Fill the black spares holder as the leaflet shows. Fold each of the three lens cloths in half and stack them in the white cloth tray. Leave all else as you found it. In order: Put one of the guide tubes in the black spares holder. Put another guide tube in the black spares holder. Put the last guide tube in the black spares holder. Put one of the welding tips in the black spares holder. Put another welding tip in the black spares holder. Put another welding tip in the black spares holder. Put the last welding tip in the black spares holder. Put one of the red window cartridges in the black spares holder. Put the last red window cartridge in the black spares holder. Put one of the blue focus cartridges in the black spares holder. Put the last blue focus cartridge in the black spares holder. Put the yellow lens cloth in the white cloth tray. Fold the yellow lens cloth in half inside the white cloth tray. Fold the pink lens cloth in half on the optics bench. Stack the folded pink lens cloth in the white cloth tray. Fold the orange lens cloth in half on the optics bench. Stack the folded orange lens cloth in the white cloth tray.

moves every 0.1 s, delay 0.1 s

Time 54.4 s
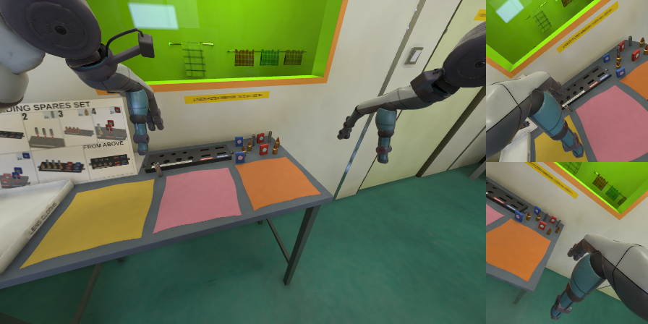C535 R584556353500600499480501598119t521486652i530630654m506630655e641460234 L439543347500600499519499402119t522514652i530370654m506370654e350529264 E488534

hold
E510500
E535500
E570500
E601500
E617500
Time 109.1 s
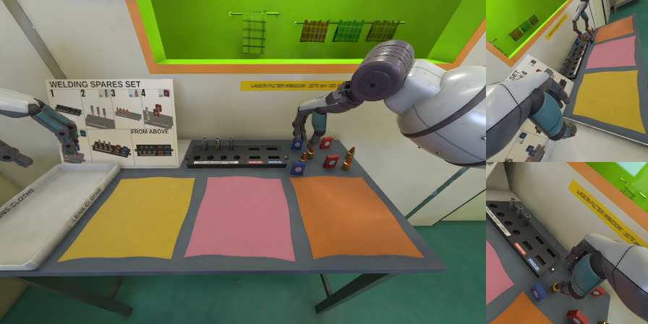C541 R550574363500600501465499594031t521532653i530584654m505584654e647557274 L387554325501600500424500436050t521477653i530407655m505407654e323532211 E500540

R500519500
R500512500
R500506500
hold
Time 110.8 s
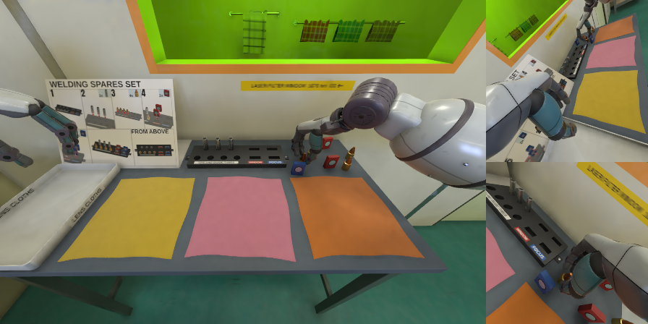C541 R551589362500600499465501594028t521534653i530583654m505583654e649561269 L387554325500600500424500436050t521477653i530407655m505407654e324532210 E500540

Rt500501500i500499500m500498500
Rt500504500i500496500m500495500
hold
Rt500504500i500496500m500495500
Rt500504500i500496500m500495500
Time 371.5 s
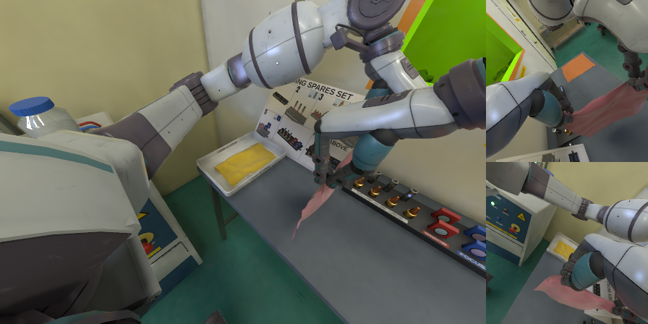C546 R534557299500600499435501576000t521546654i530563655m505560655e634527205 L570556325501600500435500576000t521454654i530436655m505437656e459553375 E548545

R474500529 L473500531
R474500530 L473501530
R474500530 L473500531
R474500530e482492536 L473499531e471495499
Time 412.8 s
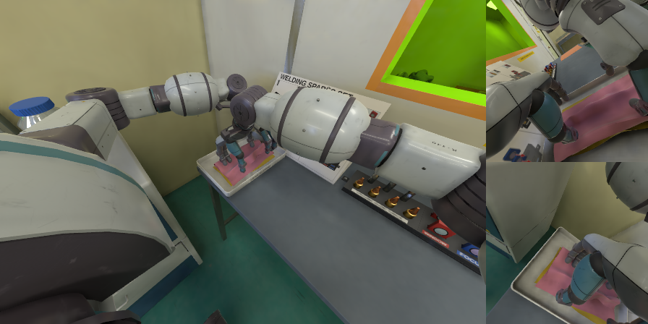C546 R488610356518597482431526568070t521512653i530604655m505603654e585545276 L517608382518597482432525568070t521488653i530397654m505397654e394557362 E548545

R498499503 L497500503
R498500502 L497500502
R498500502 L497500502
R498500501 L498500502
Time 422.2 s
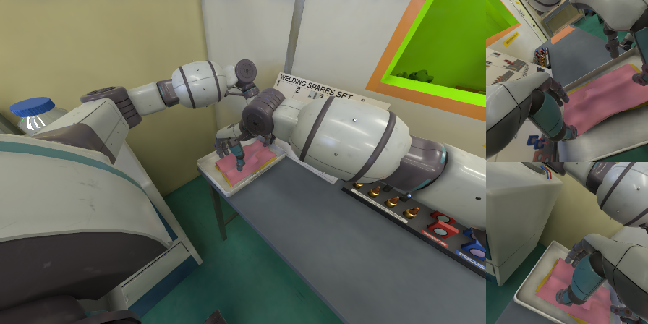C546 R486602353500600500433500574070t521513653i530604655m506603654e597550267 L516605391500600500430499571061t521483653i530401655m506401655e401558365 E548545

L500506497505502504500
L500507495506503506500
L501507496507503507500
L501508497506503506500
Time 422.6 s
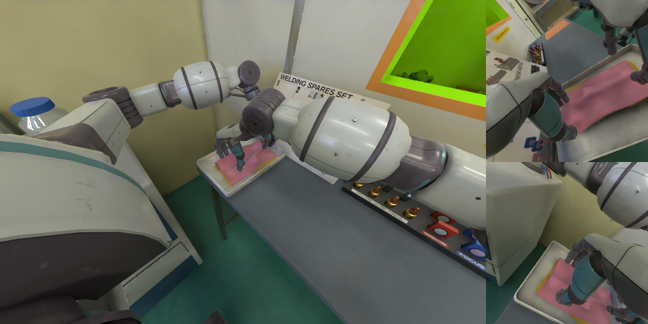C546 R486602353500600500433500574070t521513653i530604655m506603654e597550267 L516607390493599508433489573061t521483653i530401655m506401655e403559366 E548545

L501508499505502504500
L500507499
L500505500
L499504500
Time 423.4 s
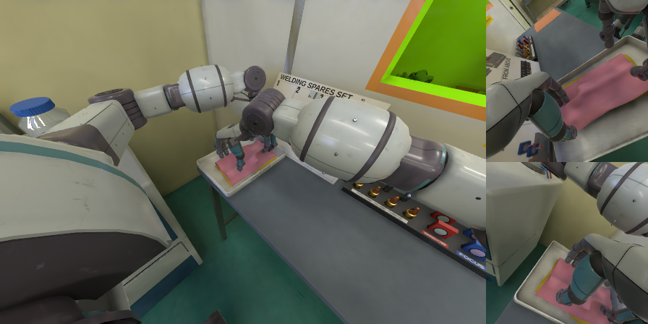C546 R486602353500600500433500574070t521513653i530604655m506603654e596550267 L516611390488598514435482574062t521483653i530401655m506401655e404560366 E548545

hold
hold
hold
L500501500
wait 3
L500501500
hold
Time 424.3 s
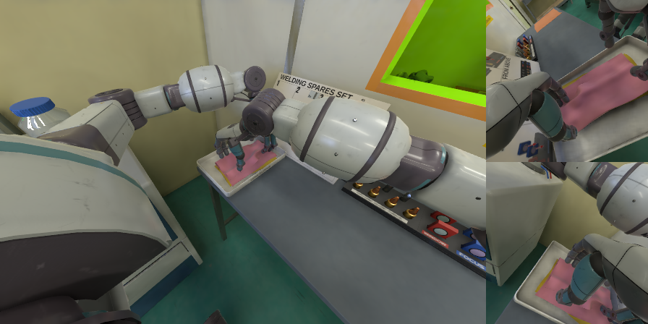C546 R486602353500600500433500574070t521513653i530604655m506603654e596550267 L516611390488598514435482574062t521483653i530401655m506401655e404560366 E548545

hold
L500501500
hold
hold
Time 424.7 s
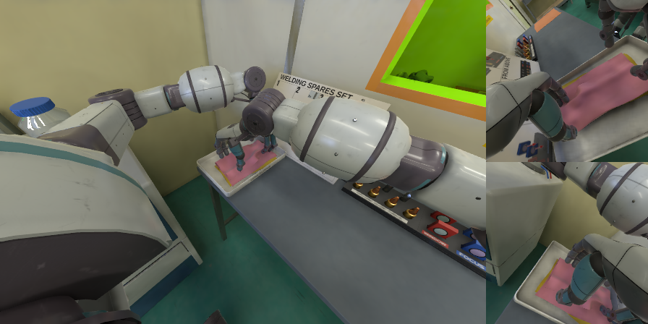C546 R486602353500600500433500574070t521513653i530604655m506603654e596550267 L516611390488598514435482574062t521483653i530401655m506401655e404560366 E548545

hold
L500501500
hold
hold
hold
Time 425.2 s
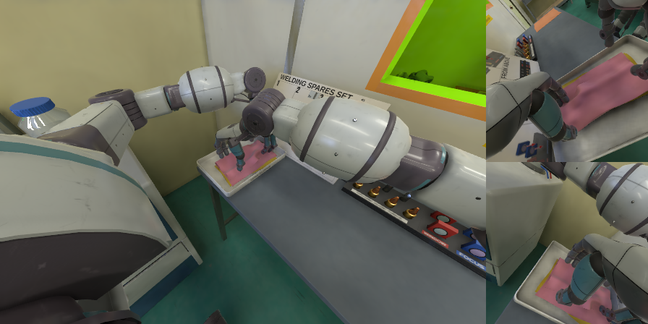C546 R486602353500600500433500574070t521513653i530604655m506603654e596550267 L516612390488598514435482574061t521483653i530401655m506401655e404560366 E548545

L500501500
hold
hold
hold
L500500500
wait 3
Lm499499499
hold
L501500499
L502500498
L502500497m501500501
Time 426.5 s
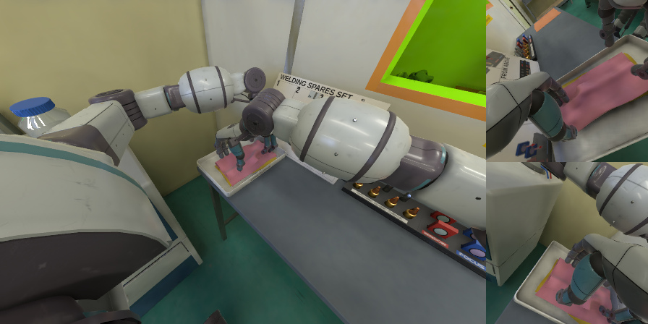C546 R486602353500600500433500574070t521513653i530604655m506603654e597550267 L516612389488598514435482574062t521483653i530401655m505400654e404560366 E548545

L502500498
L502500498
L502500498
L502500497
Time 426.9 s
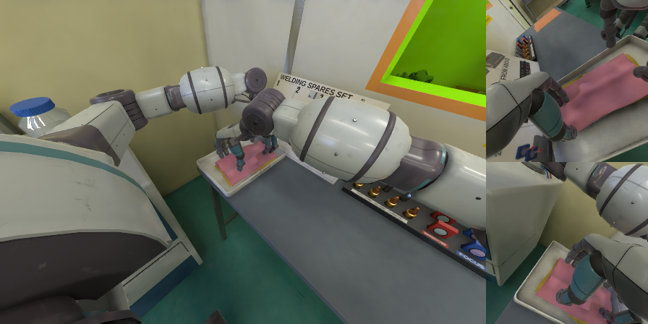C546 R486602353500600500433500574070t521513653i530604655m506603654e597550267 L517612388488598514435482574062t521483653i530401655m506401655e404560366 E548545

L502500498
hold
hold
L499500501
L498500502
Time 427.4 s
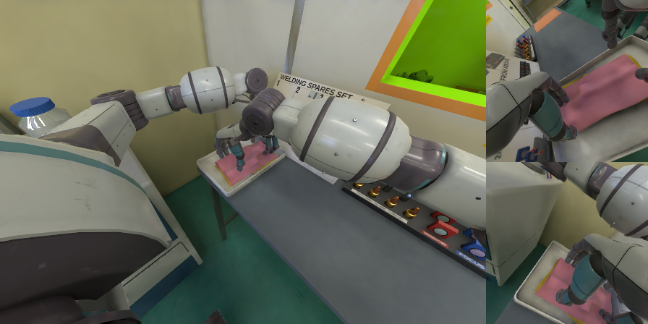C546 R486602353500600500433500574070t521513653i530604655m506603654e596550267 L518612388488598514435482574062t521483653i530401655m506401655e405561366 E548545

L497500503
L497500503
L497500504
L497500504
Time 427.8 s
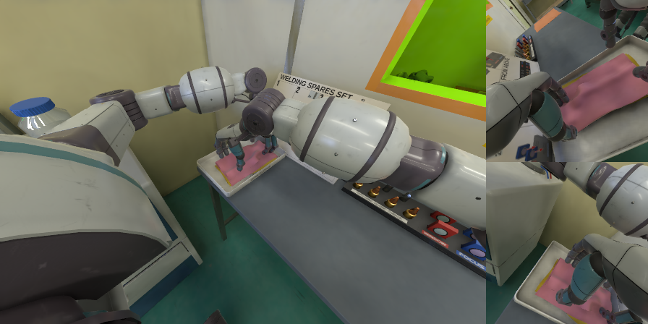C546 R486602353500600500433500574070t521513653i530604655m506603654e596550267 L517612389489598514435482574062t521483653i530401655m506400655e404560366 E548545

L497500503
L497500503
hold
hold
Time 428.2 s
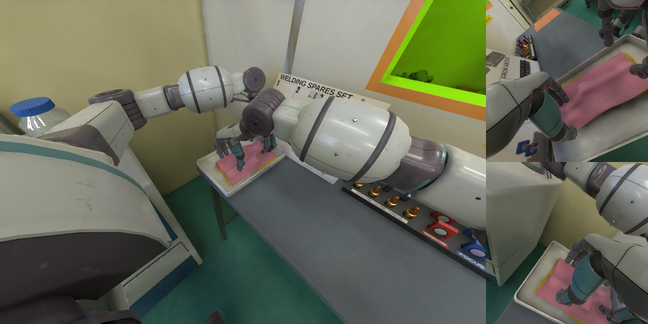C546 R486602353500600500433500574070t521513653i530604655m506603654e596550267 L516612390489598514435482574062t521483653i530401655m506400655e404560366 E548545

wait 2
Lt502492500
Lt501492500
Lt501492500
Lt501492500
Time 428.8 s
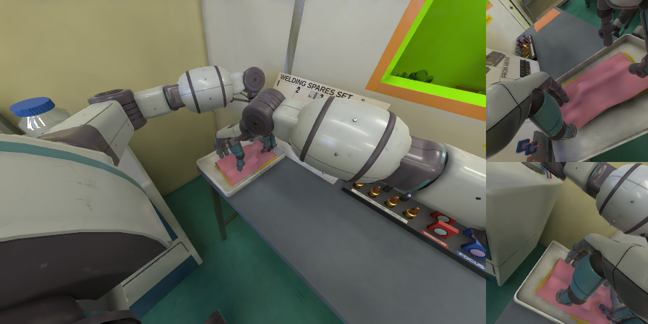C546 R486602353500600500433500574070t521513653i530604655m506603654e596550267 L515612390488598514435482574055t522476653i530401655m506400655e404560366 E548545

Lt501493500
Lt501493500
Lt501493500
Lt501493499
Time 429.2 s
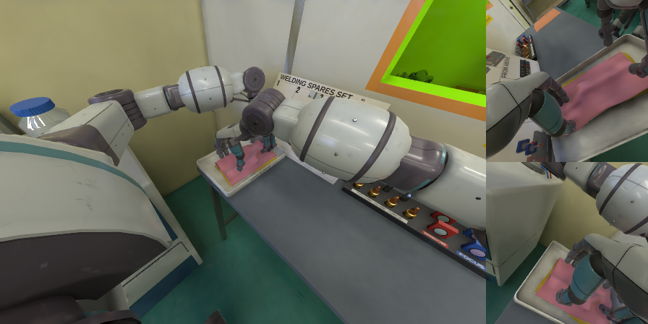C546 R486602353500600500433500574070t521513653i530604655m506603654e596550267 L515612390488598514435482574048t523469654i530401655m506400655e404560366 E548545

hold
Lt500498500
Lt500499500
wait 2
L499501500499500500500
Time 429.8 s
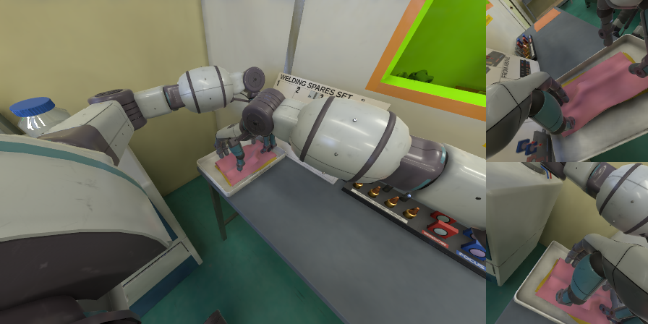C546 R486602353500600500433500574070t521513653i530604655m506603654e596550267 L515612390488598514435482574041t524462653i530401655m506400655e404560366 E548545

L499503501497500498500
L498506502494500495500
L496508504491500492500
L496507504491500492500
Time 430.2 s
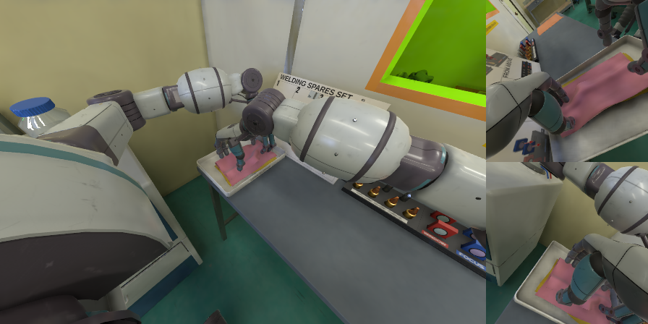C546 R486602353500600500433500574070t521513653i530604655m506603654e596550267 L515613391493599508434489575041t524462653i530401655m506401654e403560365 E548545

L497505504492500493500
L499504502495500496500
hold
hold
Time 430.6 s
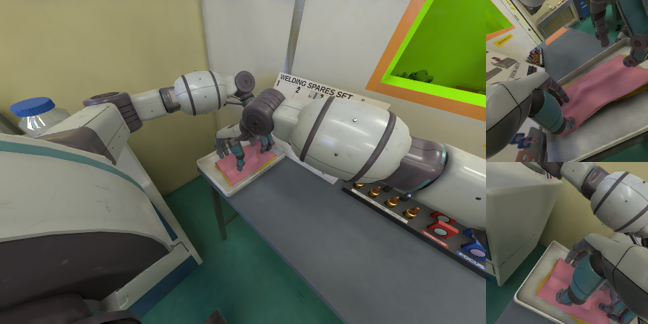C546 R486602353500600500433500574070t521513653i530604655m506603654e597550267 L515614391502600498434502575041t524462653i530401655m506400654e400561364 E548545

hold
L500503500
hold
hold
hold
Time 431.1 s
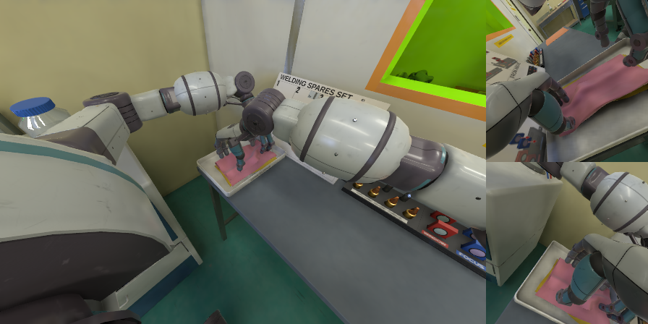C546 R486602354500600500433500574070t521513653i530604655m506603654e597550267 L515614391502600498434503575041t524462653i530401655m506401654e400561364 E548545

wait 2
L500503501500500500500
L500504501499500499500
L499504501498500499500
L499504501498500499500
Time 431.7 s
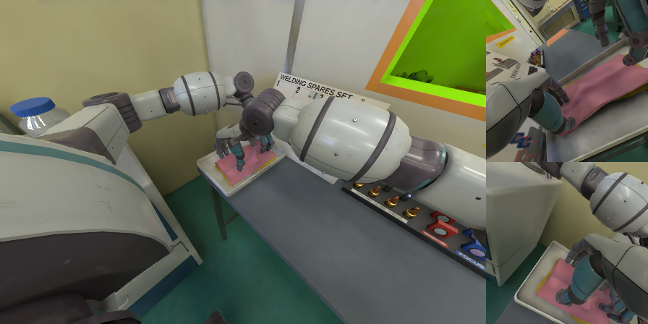C546 R486602354500600500433500574070t521513653i530604655m506603654e597550267 L515614391503600497434504575041t524462653i530401655m506401654e400562364 E548545

hold
hold
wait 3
Li500495500m500495501
hold
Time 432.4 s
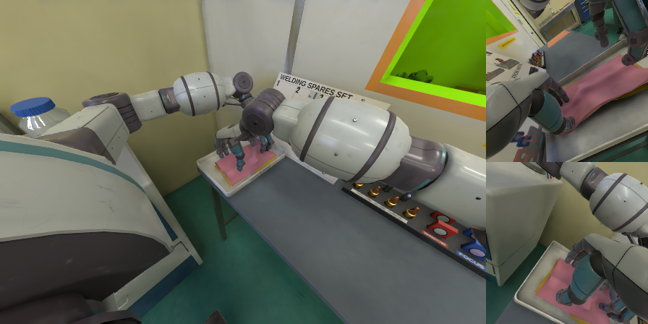C546 R486602354500600500433500574070t521513653i530604655m506603654e597550267 L514614392504600496434506575041t524462653i530401655m506400655e400562364 E548545

Li500495500m500495501
Li500495500m500495501
Li500495500m500495501
Li500495500m500495501
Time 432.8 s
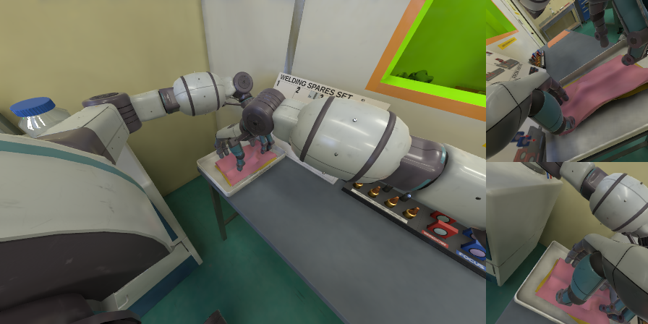C546 R486602354500600500433500574070t521513653i530604655m506603654e597550267 L514614392504600496434506575045t524461653i530395655m506397655e400562364 E548545

Li500495500m500495501
Li500496500m500495501
Li500496500m500495500
Li500497500
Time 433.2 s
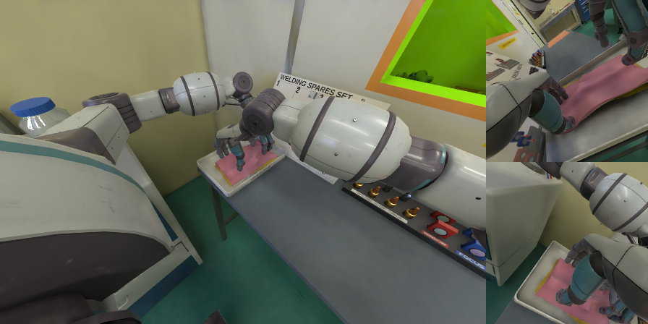C546 R486602354500600500433500574070t521513653i530604655m506603654e597550267 L514614392504600496434506575050t524461653i530388655m506394655e400562364 E548545

Li500497500m500495500
Lm500495500
Li500498500m500495500
Li500498500m500495500
Lm500495500
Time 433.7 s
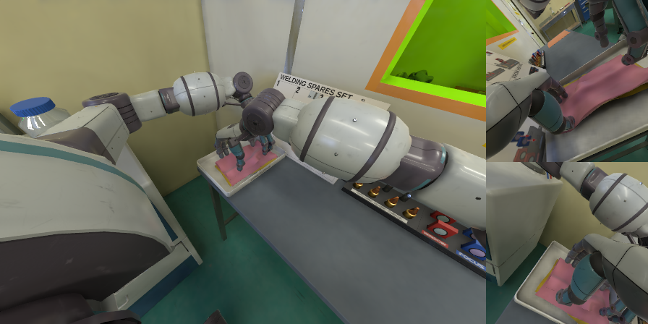C546 R486602354500600500433500574070t521513653i530604655m506603654e597550267 L514614392504600496434506575054t524461652i530384655m506390655e400562364 E548545

Lm500495500
Lt500501500m500495500
Lm500495500
hold
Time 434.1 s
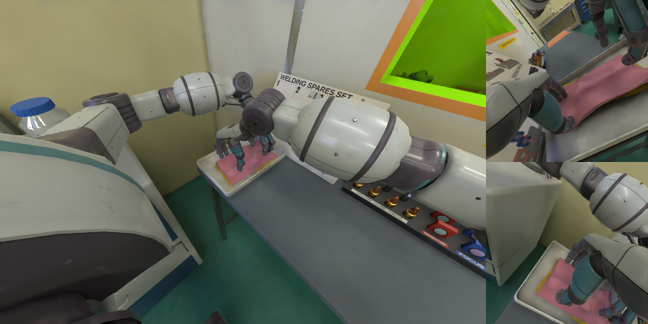C546 R486602354500600500433500574070t521513653i530604655m506603654e597550267 L514615392504600496434506575057t524461652i530383655m506384655e400562364 E548545

hold
Lt500501500
hold
Rt500504500i500497500m500497500 L500503500
Rt500508500i500493500m500493500 L499503502
Rt500511500i500490500m500490500 L498502503
Rt500511500i500489500m500489500 L498502503
R502500501t500510500i500489500m500489500 L498500503t500501501
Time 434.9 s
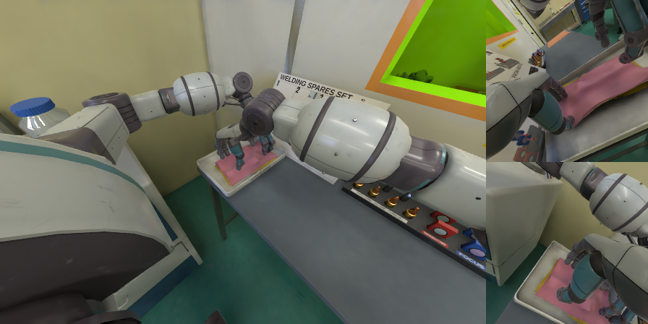C546 R486602354500600500433500574057t521519653i530597655m506597654e597550267 L514615392504600496434506575057t524460652i530383655m506382655e400562364 E548545

R505501503t500509500i500489500m500489500 L499497502
R511501506t500510500i500489500m500489500 L500492501
R517502509501501501500t500510500i500494500m500495500 L501486500500499500500
R522502511t500504500i500494500m500495500 L501480501
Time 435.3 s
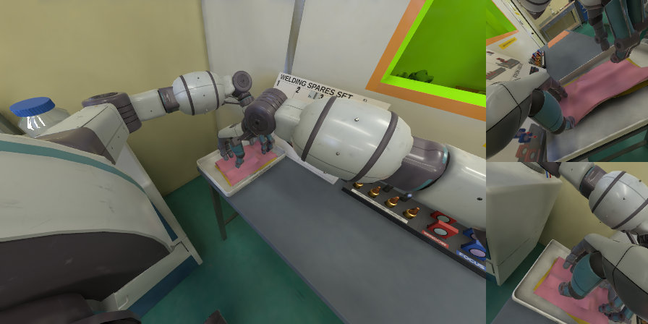C546 R488602354500600500433500574031t521531654i530583655m506583655e597550266 L513613393504600496434506575058t524461653i530383655m506381655e400561364 E548545

R524503512501501501500t500504500m500497500 L502478503499499500500
R520502511t500502499i500497499m500498499 L503481504499499499500
R511501507t500501500i500499500m500499500
Rt500501500
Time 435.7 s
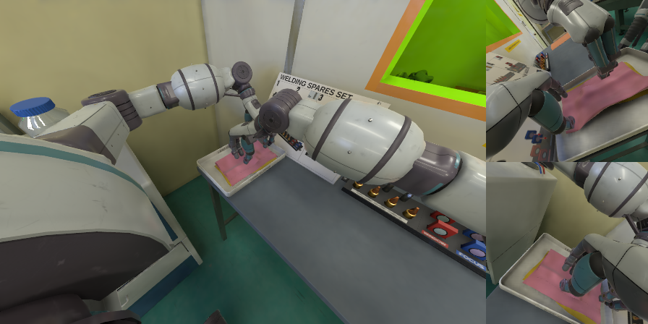C546 R497603359499600501434499575019t521538653i530577655m506578654e600552263 L514605394505600495433507574058t524461653i530383655m506382655e400560364 E548545

R499500500
hold
R501500500 L500499500
R503501502 L501498501
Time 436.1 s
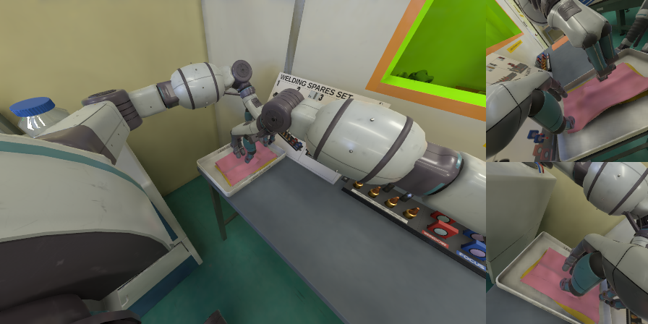C546 R498603360499600501434499575018t521538653i530577655m506578655e600552263 L514605394505600495433507574058t524461653i530383655m506382655e401560364 E548545

R506502504501500501500 L501496502
R509504505501501501500 L502494503500499500500
R512505507502501501500 L503492504
R514505508502501501500 L503490504499499499500
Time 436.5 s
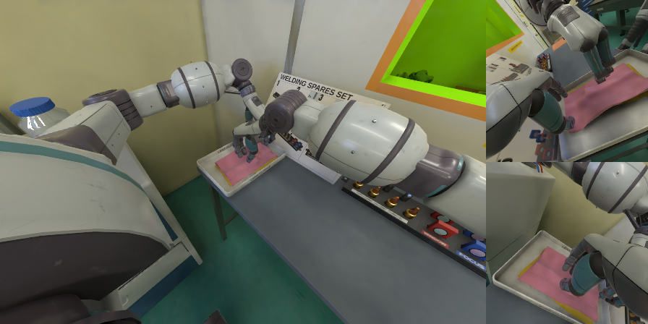C546 R500604361498600502434497575018t521539653i530577655m506578655e601554262 L515603395505600495433507573058t524461653i530383655m506382655e401560365 E548545

R515506508502501502500 L503490505
R513509508 L503490506
R510513506 L504490505500499500500
R505515504501500500500 L503490504
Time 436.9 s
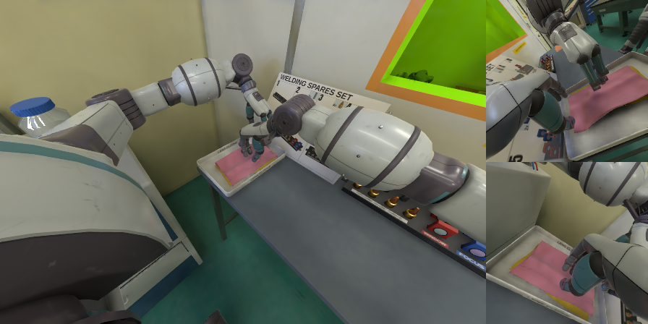C546 R505606364496600504435494576018t521539653i530577655m506578655e603557259 L516599396506600494432509573058t524461653i530383655m506382655e403560365 E548545

R502514501e501505498 L502491504
R500511500 L502493503
R501507500 L502496502
R500504500 L501498501
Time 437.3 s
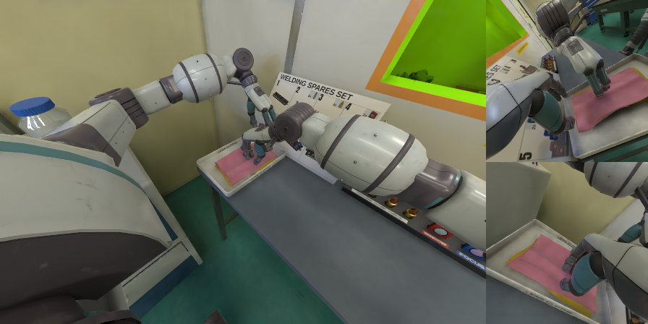C546 R507611365496600505435494576018t521539653i530577655m506578655e603559259 L517596398506600494431509572058t524461653i530383655m506382655e405560366 E548545

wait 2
R500500500
hold
R500502500
R500505500
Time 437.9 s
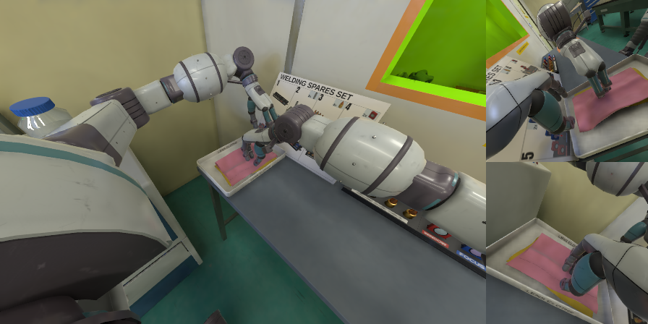C546 R507612365496600505435494576018t521539653i530577655m506578655e603560259 L517595398506600494431509572058t524461653i530383655m506382655e405560366 E548545

R500507500
R500507500
R500505500
R500504501
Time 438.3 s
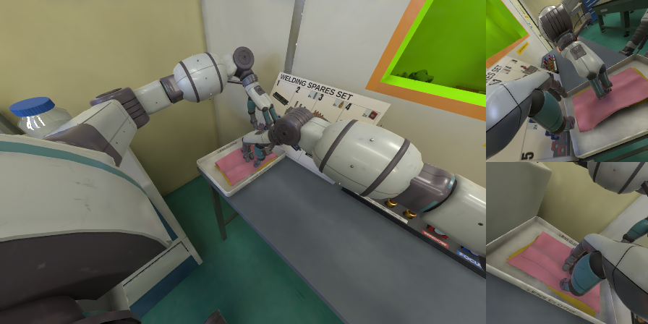C546 R507615365496600505435494576018t521539653i530577655m506578655e602561258 L517595398506600494431509572058t524461653i530383655m506382655e405560366 E548545

R500504501
hold
R500503500
hold
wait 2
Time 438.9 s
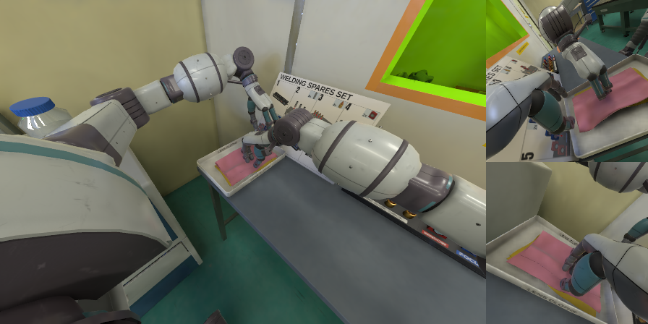C546 R507615365496600505435494576018t521539653i530577655m506578655e602561259 L517595398506600494431509572058t524461653i530383655m506382655e405560366 E548545

hold
Ri499502500m501503500
hold
Ri500502500
Ri500502500m500503500
Ri500502500
Ri500502500
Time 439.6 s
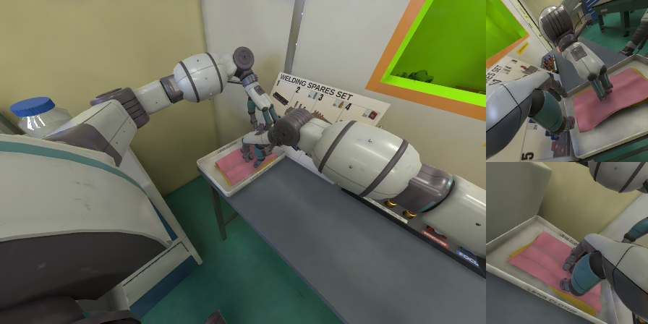C546 R507615365496600505435494576022t521539653i529580655m506583655e602562259 L517595398506600494431509572058t524461653i530383655m506382655e405560366 E548545

Ri500502500m500503500
Ri500502500
Ri500502500
Ri500502500m500503500
Ri500502500
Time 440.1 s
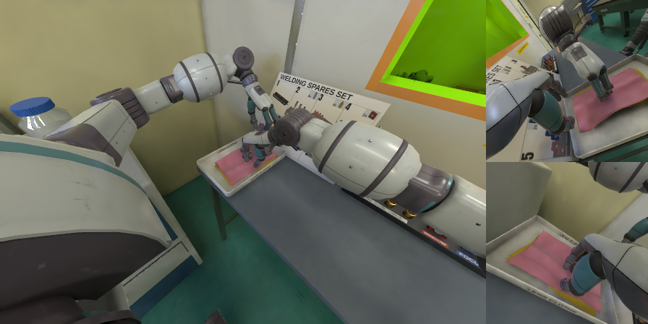C546 R507615365496600505435494576024t521539653i529583655m506585655e602562259 L517595398506600494431509572058t524461653i530383655m506382655e405560366 E548545

Ri500502500m500503500
Ri500502500m499503500
Ri501498501m499497501
Rm499497501
hold
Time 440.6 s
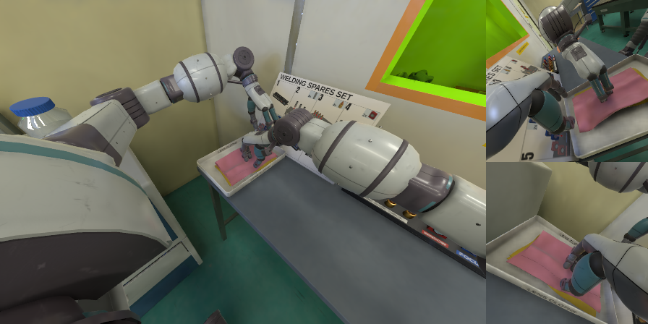C546 R507615365496600505435494576027t521539653i530585655m506588655e602562259 L517595398506600494431509572058t524461653i530383655m506382655e405560366 E548545

Ri501498500m500497501
Ri500498500
Ri500498500
Ri500498500m500497500
Ri500498500m500496500
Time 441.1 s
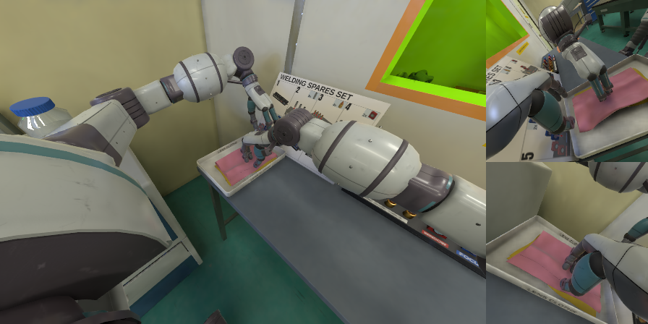C546 R507615365496600505435494576023t521539653i531581656m505584657e602562259 L517595398506600494431509572058t524461653i530383655m506382655e405560366 E548545

Ri500498500
Ri500498500m500496499
Ri500497500m500496499
Ri500497500m500496499
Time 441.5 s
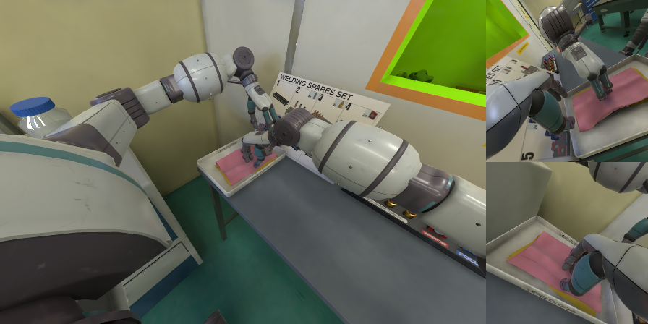C546 R507615365496600505435494576020t521539653i531579656m505580656e602562259 L517595398506600494431509572058t524461653i530383655m506382655e405560366 E548545

Ri500496499m500496499
Ri500496499m500496499
Ri500496499m500496499
Rm500496499
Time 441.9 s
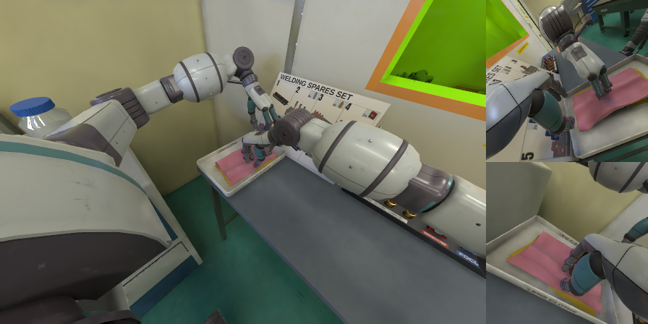C546 R507615365496600505435494576015t521539653i531574655m505575655e602562259 L517595398506600494431509572058t524461653i530383655m506382655e405560366 E548545

Ri499497499m500496499
Ri499497499m501496499
Ri500497499m501496499
Ri500497500m500496499
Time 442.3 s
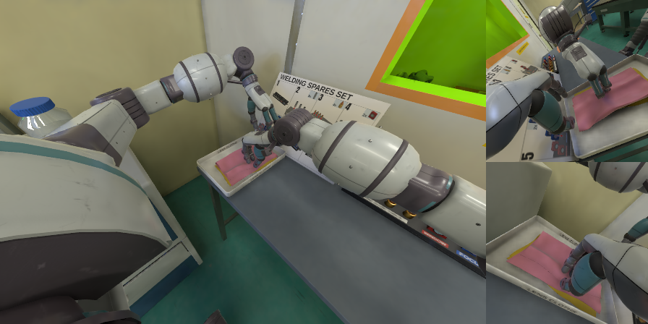C546 R507615365496600505435494576011t521539653i530571654m506570654e602562259 L517595398506600494431509572058t524461653i530383655m506382655e405560366 E548545

Rm500496499
Ri500497499
Ri500497499
hold
